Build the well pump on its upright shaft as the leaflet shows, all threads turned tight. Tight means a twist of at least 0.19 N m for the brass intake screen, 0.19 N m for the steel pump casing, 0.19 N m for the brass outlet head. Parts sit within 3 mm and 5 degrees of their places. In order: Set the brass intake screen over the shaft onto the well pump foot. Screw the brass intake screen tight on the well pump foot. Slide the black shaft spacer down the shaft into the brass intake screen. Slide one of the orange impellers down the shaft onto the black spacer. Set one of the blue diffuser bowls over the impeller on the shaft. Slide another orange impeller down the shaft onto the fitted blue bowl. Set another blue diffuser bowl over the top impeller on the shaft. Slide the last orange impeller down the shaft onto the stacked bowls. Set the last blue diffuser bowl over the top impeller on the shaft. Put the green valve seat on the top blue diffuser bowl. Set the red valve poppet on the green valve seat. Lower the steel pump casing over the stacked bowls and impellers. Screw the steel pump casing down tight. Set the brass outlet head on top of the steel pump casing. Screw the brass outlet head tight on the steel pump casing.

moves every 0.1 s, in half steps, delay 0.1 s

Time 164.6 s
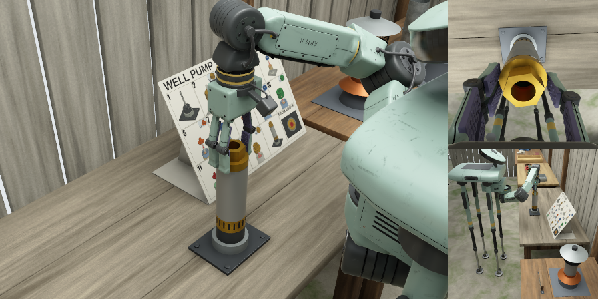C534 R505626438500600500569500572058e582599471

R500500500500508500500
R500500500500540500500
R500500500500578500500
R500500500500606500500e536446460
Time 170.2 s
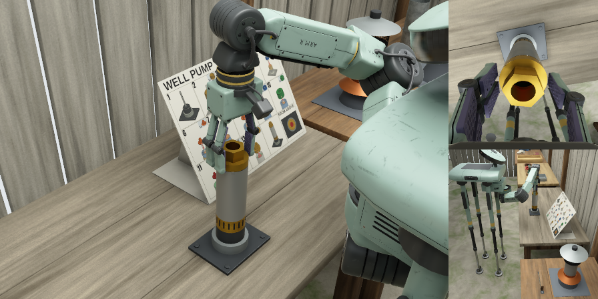C534 R505627438500600500568500573065e582601472

R500500500500462500500
R500500500500486500500
hold
hold
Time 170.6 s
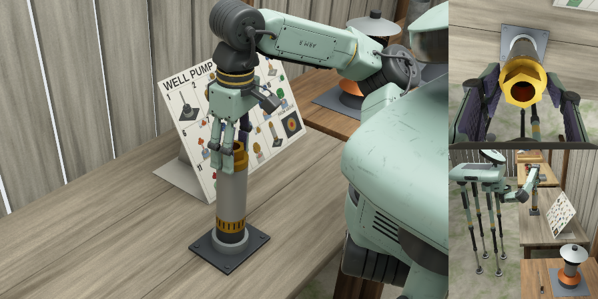C534 R505627438500600500555500584059e581602472

hold
hold
hold
R500500500500506500500
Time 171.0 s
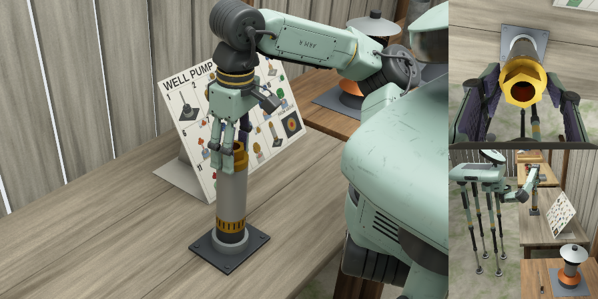C534 R505627438500600500555500583058e581602472

R500500500500538500500
R500500500500574500500e534452468
R500500500500602500500
R500500500500614500500e531450463
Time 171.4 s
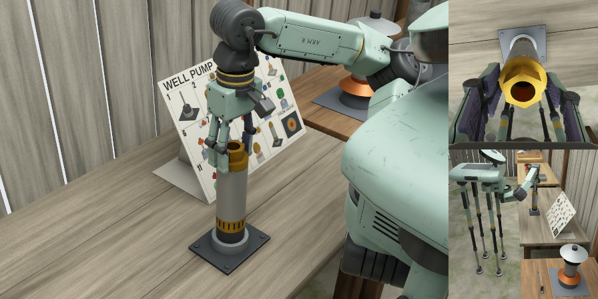C534 R505627438500600500580500560058e584597469

R500500500500618500500e512480485
R500500500500620500500e501496497
R500500500500620500500e499498498
R500500500502620499500e498500501
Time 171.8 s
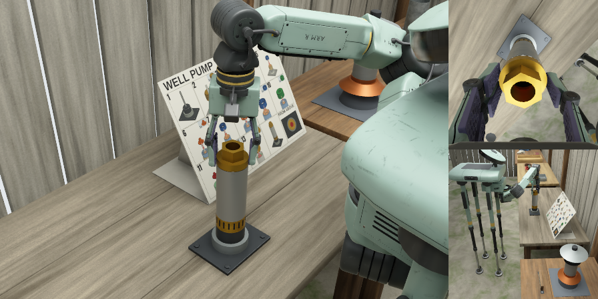C534 R505627438500600500598500481058e588591465

R500500500500620500500e498502501
R500500500500622500500e497504502
R500500500500620500500e498502501
R500500500500620500500e500498500
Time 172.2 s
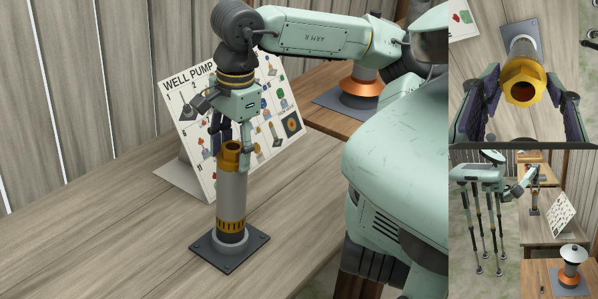C534 R505627438500600500551500414058e588591465

R502500499500622500500e498500501
R502500499500620500500e500500500
R500500500500620500500e497504502
R502500499500620500500e498502501
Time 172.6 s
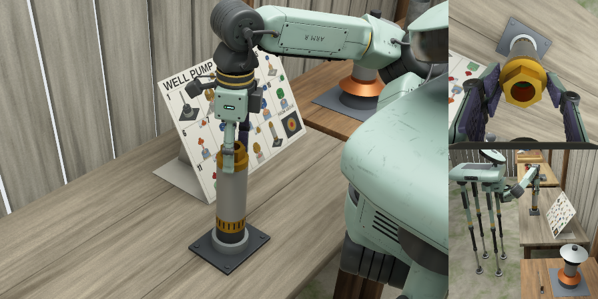C534 R505627438500600500469500405058e588591465

R502500499500622500500e502498499
R502500499500620500500e500500500
R502500499500622500500e500500500
R500500500500622500500e502496496
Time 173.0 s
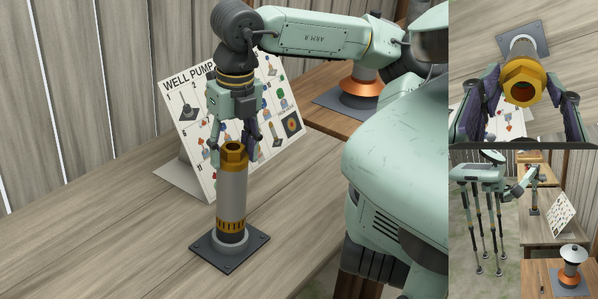C534 R505627438500600501404500471058e588591465

R502500499498622501500e500500500
R502500499498618501500e504494495
R499500498500598500500e510482486
R501500497500574500500e504492492
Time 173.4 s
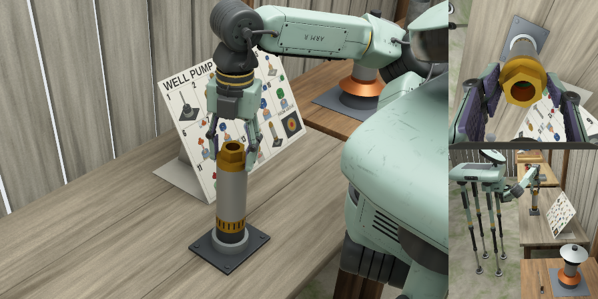C534 R505627439500600500408500540059e588591464

R499500498500546500500
Re501506504
hold
hold
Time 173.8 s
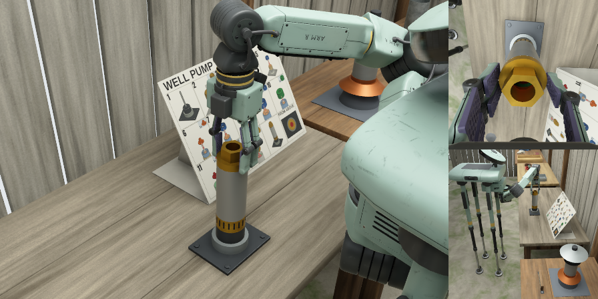C534 R505627439500600500421500561058e588590464

R501500497500504500510
R501500497500504500506
hold
hold
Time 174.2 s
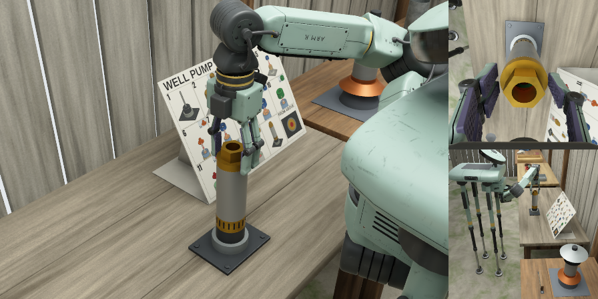C534 R505627438500600500422500562065e588590464

R498496501500500500509
R498474501
R500448500
R500422500
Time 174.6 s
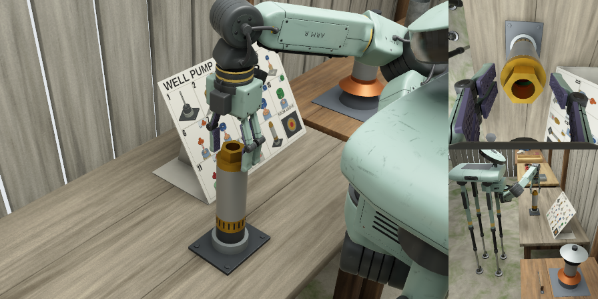C534 R505622438500600500422500562073e588588463

R500410500
R500418500e483472485
R502438499e483484492
R500468500
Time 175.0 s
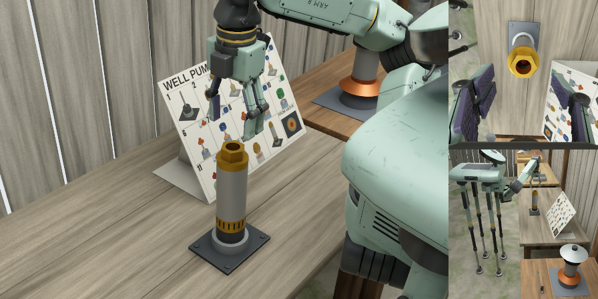C534 R505606438500600500422500562073e585582459

hold
hold
hold
hold
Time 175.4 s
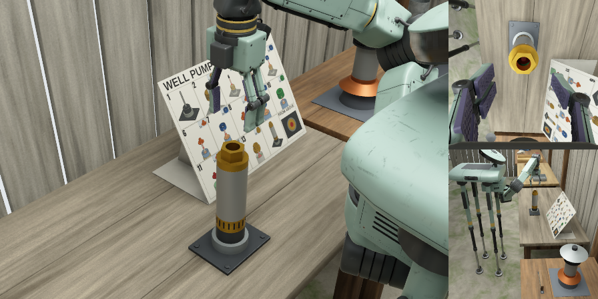C534 R505604438500600500422500562073e584582459

hold
hold
hold
hold
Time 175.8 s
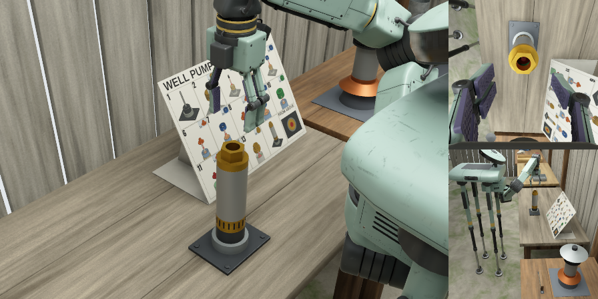C534 R505604438500600500422500562073e584582459

hold
hold
hold
hold
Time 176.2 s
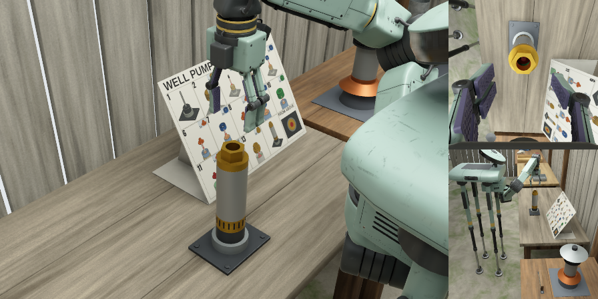C534 R505604438500600500422500562073e584582459

done
